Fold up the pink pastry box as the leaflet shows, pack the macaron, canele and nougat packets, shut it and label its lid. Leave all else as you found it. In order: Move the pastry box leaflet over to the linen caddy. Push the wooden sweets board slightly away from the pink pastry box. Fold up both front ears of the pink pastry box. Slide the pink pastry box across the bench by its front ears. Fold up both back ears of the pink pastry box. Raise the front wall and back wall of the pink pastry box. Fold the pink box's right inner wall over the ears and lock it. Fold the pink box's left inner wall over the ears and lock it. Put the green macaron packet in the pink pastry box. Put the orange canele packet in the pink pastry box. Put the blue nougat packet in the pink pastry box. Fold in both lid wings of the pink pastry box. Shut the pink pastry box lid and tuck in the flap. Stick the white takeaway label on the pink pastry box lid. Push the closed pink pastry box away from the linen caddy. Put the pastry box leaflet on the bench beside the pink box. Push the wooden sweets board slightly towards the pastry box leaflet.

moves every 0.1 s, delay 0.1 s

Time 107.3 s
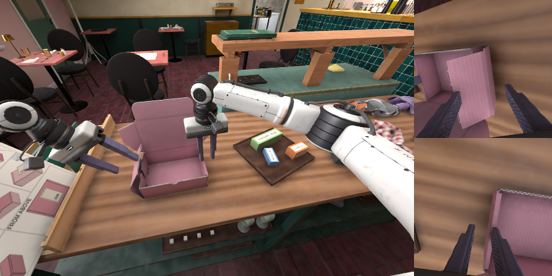C542 R501611350502600501402503478030e567551318 L436604336549585521417552482078e374542252 E488542

L523520506
L521521506e508506512
L515517504e506503509
L507509502e503500505
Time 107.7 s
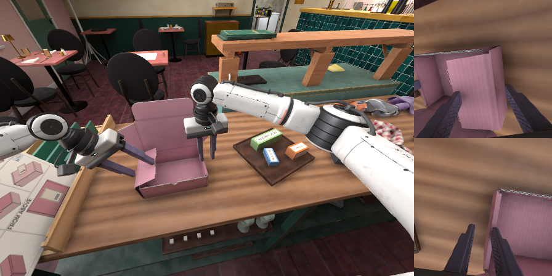C542 R501612350502600501402502478030e567551318 L447613338549584521417553482078e378546259 E488542

L501503501500500500500
hold
hold
L500502501500500500468
hold
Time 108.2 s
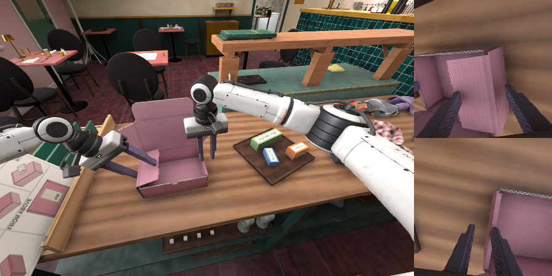C542 R501612350502600501402502478030e567551318 L447613338549584522417553482078e378546259 E488542

hold
hold
hold
hold
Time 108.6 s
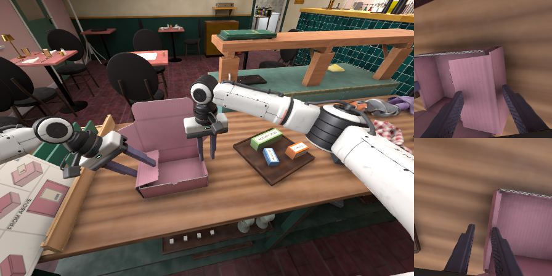C542 R501612350502600501402502478030e567551318 L447613338550584522417553482059e378546259 E488542

L500502502499500502500
L501506502497500510500
L502511502496500518500
L502514502495500522500
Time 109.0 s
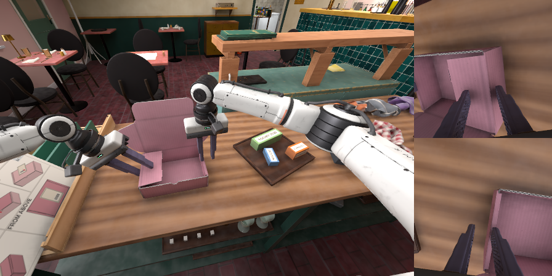C542 R501612350503600501402503478030e567551318 L447614338541589520412545481046e381543264 E488542

L501516502495500522500
L499517501495500521500
L495519500496500520500
L489521499496500519500
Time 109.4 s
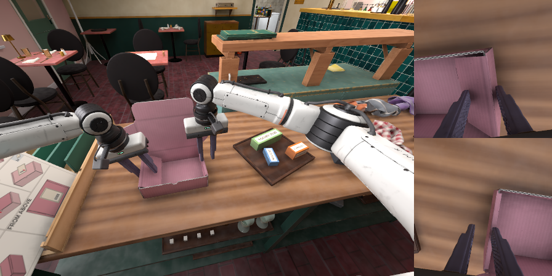C542 R501612350502600501402502478030e567551318 L448619339515598514404517479046e390539274 E488542

L487520498497500515500e519498515
L491513499498500508500
L496505500499500503500
hold
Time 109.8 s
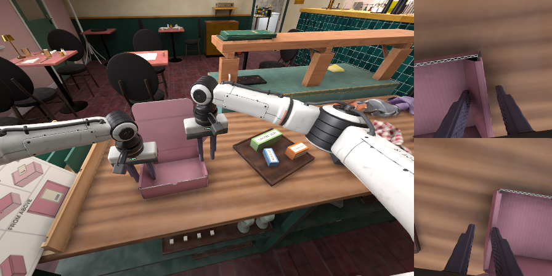C542 R501612350502600501402502478030e567551318 L444626338494599510402496479046e397539280 E488542

hold
L498503501500500500461
hold
hold
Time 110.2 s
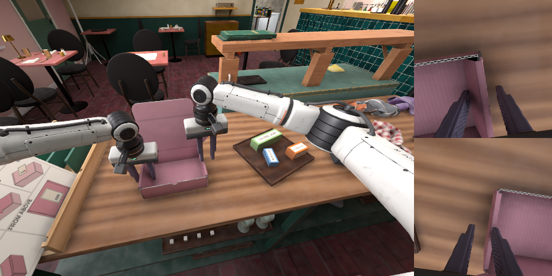C542 R501612350502600501402502478030e567551318 L444627338493599510402496479046e398539280 E488542

hold
hold
hold
hold
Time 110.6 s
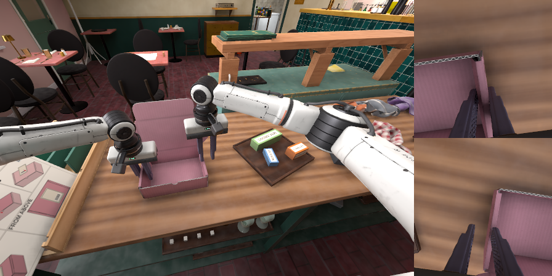C542 R501612350502600501402503479029e567551318 L445626338497599511402500479017e397539279 E488542

L497504500499500503500
L498504500499500501500
L501504501500500501500
hold
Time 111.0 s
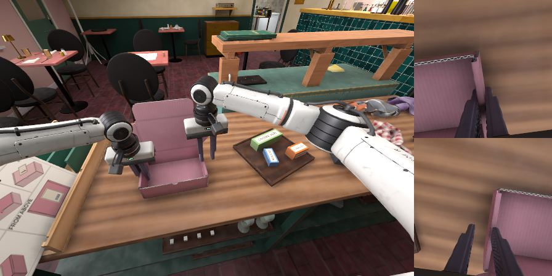C542 R501612350502600501402502479030e567551318 L443626338498599511402500479009e395539278 E488542

hold
L500507500498500507500
L498510500496500515500
L497512500495500519500
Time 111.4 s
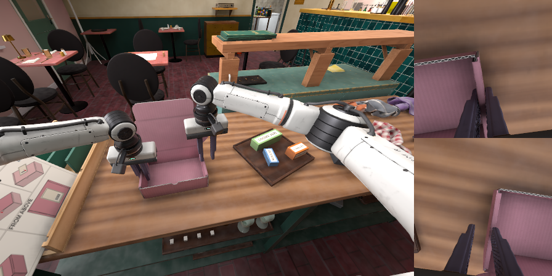C542 R501612351503600501402503479030e567551319 L443626338490599509403492479012e399539282 E488542

L497512500495500520497
L498512500496500517500
L499512500496500513495
hold
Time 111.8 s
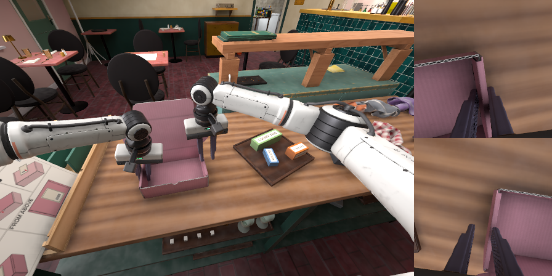C542 R501612351503600501402503479030e567552319 L443626338480598507404482479017e404538285 E488542

hold
L500512500497500510505
hold
L501512501497501507505
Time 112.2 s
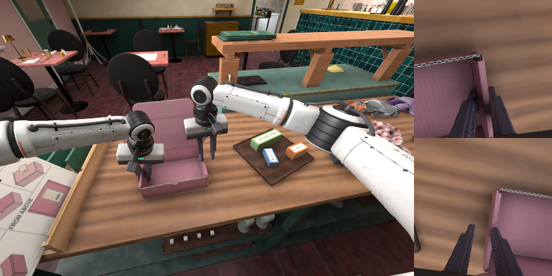C542 R501612351502600501402503479030e567552319 L442626338477597506405479479020e405538286 E488542

hold
hold
L501512501498500506510
hold
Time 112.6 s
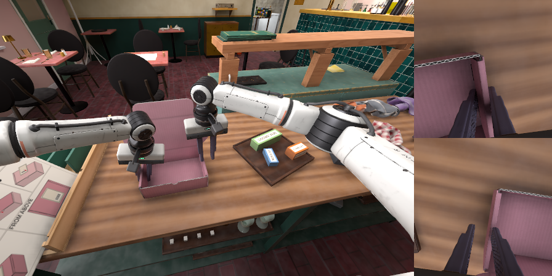C542 R501612351502600501402503479030e567551319 L442627338476597506405478479029e406538286 E488542

L500503501499500503500
Re499504500 L502492502501500494500e490492495
L503481502502500487500
L502482501502501490500
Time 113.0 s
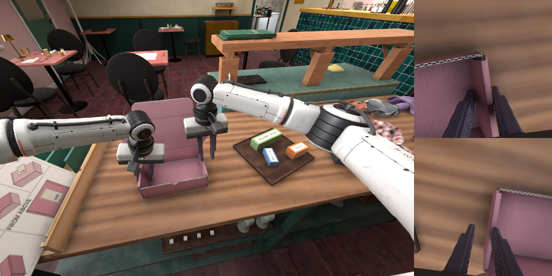C542 R501611350502600501402502479030e567551318 L443625337480598506404482479030e406537285 E488542

hold
L500500501500500500500
hold
R502511500
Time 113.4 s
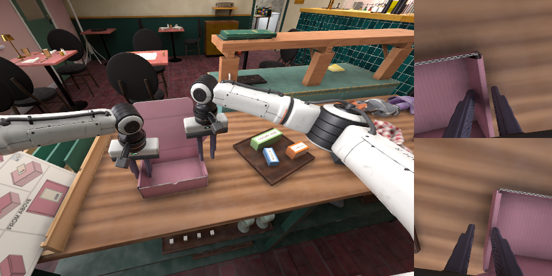C542 R501612350502600501402502479030e567551318 L443621338486599508403488479030e400535282 E488542

L499504504500500499500
L498508509500500497500
L498511512501500496500
L498511512501500496500
